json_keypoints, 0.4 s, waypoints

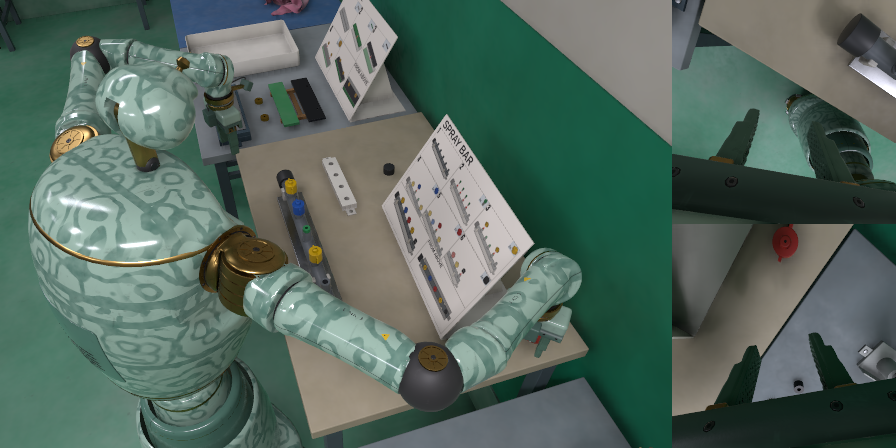R 400 -600 103, 0 1 -100, 23 -97 -1, 52. L 429 243 156, 0 1 -100, -27 -96 -1, 52. Base. Camera -236 -712 1023, 51 46 -72, 65 -76 -3
{"right": {"points": [400.1, -600.8, 222.8, 391.6, -565.2, 103.0, 408.1, -634.8, 102.5]}, "left": {"points": [429.3, 242.5, 276.4, 419.7, 208.7, 156.2, 438.9, 277.7, 156.6]}, "base": [0.0, 0.0, 0.000]}

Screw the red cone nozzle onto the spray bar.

{"right": {"points": [470.3, -625.1, 191.4, 462.5, -590.5, 71.3, 478.8, -660.2, 71.5]}, "left": {"points": [429.5, 242.6, 275.8, 419.6, 208.5, 155.7, 439.1, 277.5, 155.9]}, "base": [0.0, -0.2, 0.000]}
